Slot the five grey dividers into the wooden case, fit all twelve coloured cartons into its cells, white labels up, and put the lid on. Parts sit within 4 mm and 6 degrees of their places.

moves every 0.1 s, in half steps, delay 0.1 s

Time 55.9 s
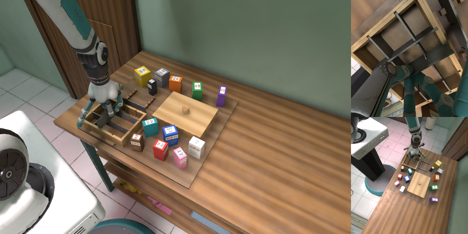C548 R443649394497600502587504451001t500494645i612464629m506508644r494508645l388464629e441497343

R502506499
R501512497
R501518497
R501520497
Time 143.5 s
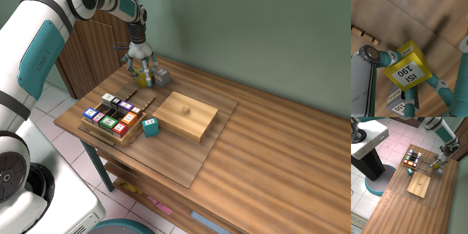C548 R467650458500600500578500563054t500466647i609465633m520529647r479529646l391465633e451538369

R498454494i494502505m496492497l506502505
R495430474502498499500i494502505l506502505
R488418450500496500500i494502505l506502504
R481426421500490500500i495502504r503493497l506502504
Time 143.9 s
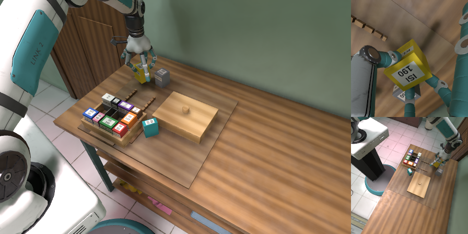C548 R466637453500600500577500564054t500466647i603467638m520529646r480529647l398467638e450525364

R476448398500484500500i497501502l506502504
R475466382498480501500l507502504
R472478375498478501500
R470486371498476501500
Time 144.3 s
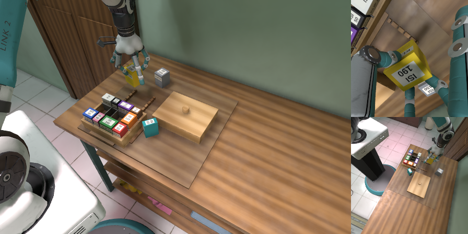C548 R460630429500600501567499574054t500466647i597469642m520529646r480529646l406469643e447503349

R470492371500474500500t500510496m497492498r502494498l503501501
R472496375500476500500
R474498381498480501500l503501501
R478498402497486499500
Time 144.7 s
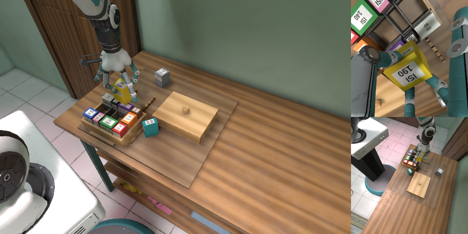C548 R454629402500600501553499585054t500466647i597469642m520529647r480529646l409470644e443490334

R485498426497492499500
R491498458498496501500
R496498483
hold
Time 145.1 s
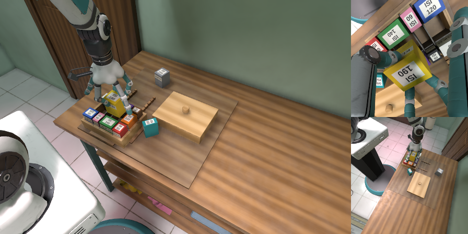C548 R451629392500600501550499587054t500466647i597469642m520529647r480529646l410471645e442487328

hold
R498516494501500494500
R494534492505500489500
R493534493505500489500
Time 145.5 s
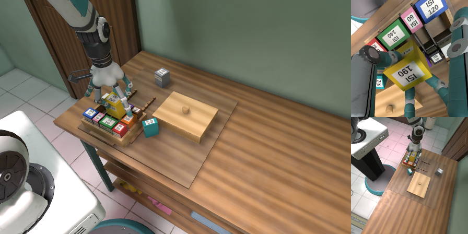C548 R451633391504600502550497587054t500466647i597469642m520529647r480529646l410471645e441488331

R496522498
R498514497501500497500
R499510496
R497506495502500499500
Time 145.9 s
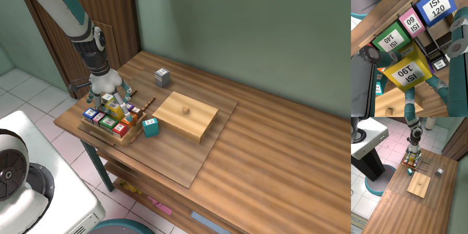C548 R450638391507600503550494587054t500466647i597469642m520529647r480529646l410471645e441490334

R495502496m498491497r502493498
R498502497499500506500
R504506499497500509500
R510510501497500509500
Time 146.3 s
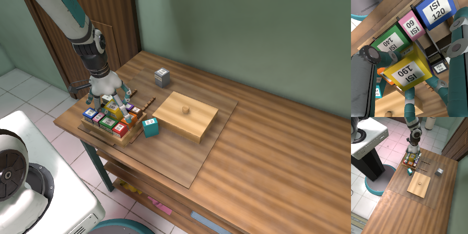C548 R450639391504600502550496587054t500466647i597469642m520528647r480529646l410471645e442491335

R510514501497500509500
R507516500
R503514498
R501510497
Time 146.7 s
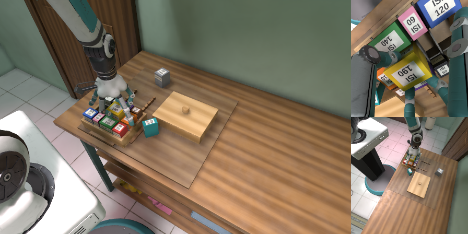C548 R451643391499600500550500587054t500466647i597469642m521528647r480529646l410471645e444493339

R499504498
R499500498
R501498497
R501498497501500502500
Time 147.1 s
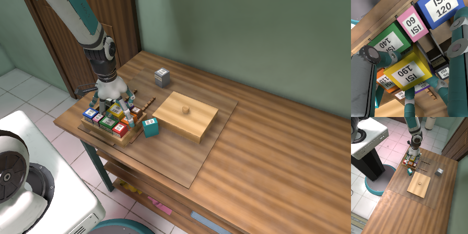C548 R451644392499600500550500587054t500466647i597469642m521528647r480529646l410471645e444494339

hold
hold
R501500497t500507498i502499499m498494498r501494499
Rt500502499i501500500m499498499r500498499
Rt500499500m500501500r500501500
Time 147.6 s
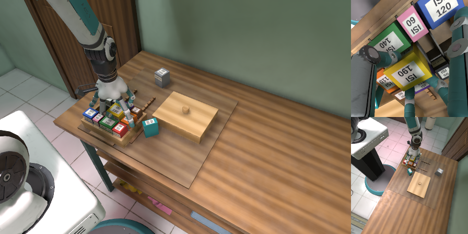C548 R451644392499600501550500587054t500465647i598468642m521528647r480529646l410471645e444494339

R502496499i499500501r499501500
R506484506500496500500t500499500m501501500r499501500
R513474520500490500500t500499500r499501500
R529480551502476499500t500495500i508497494m503503500r497504500l489497494
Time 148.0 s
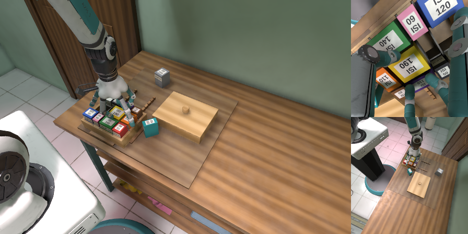C548 R452642393499600500548500588056t500464647i596469642m521530647r479530646l410471645e445493339

R546492580500460500500t500494500i512496491m504504500r496504500l487496492
R558498598500444500500i509497493r497503500l487496492
R563498605502432499500i508498494l488496492
R563498605501424497500i506498494l491497494
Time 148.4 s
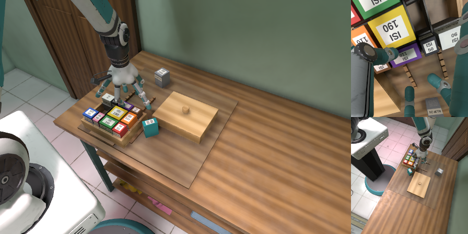C548 R462641411499600500516500599067t500458647i606465635m524533647r476534646l398467637e450502348

R560498602501422497500i506498495l492497494
R559498603502422499500l495499496
R560498604502424499500l497499497
R559498600502432499500i501500499
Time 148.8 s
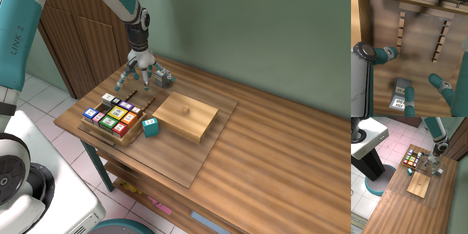C548 R476641435499600499459500591068t500458647i612463630m525534647r475534646l388464630e456518359

R555498593502444499500
R544500577504460499500
R532504556504476499500
R518502527502488499500
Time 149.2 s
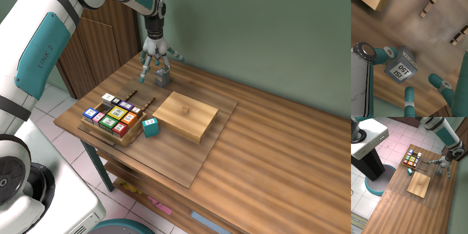C548 R486642453499600499428500569068t500458647i613463629m525534647r475534646l387463629e461535366

R504500507
hold
hold
R501508497502502499500t500502500m499499500
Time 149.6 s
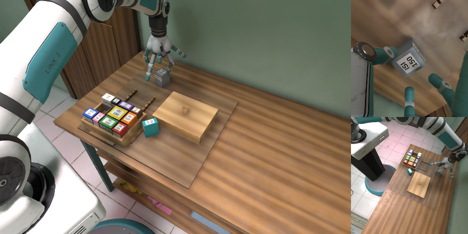C548 R488642456500600499426500567068t500458647i613463629m525534647r475534646l387463629e461537367

R501520497t500505500m497496500r502497500
R501528497t500505500
R501526497502500499500t500505500m497496500r503497500
R501522497t500505500m497496500r503497500
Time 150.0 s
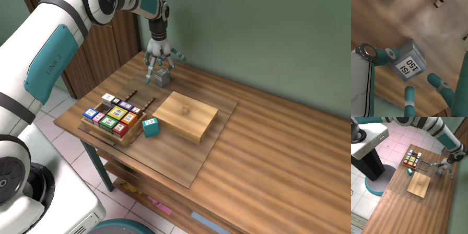C548 R488647456500600500426500567060t500462647i613463629m523531647r477532646l387463629e461540368

R499514498t500505500m497496500r502497500
Rt500505500m497496500r502497500
R501498497t500505500m497496500r502497501
Rt500500499m498498500r502497501
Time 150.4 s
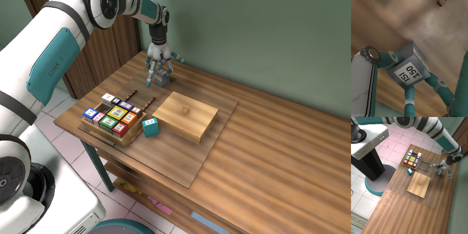C548 R488650456501600500426500567051t500467647i613463629m520527647r479529646l387463629e461541368

Rt500499499m500500499r503496500
Rt500504499m498497499r501498499
R499494496t500509498i497501503m497495498r502497498l503501503
R499478496t500513496i494502505m495492497r503496497l506502505
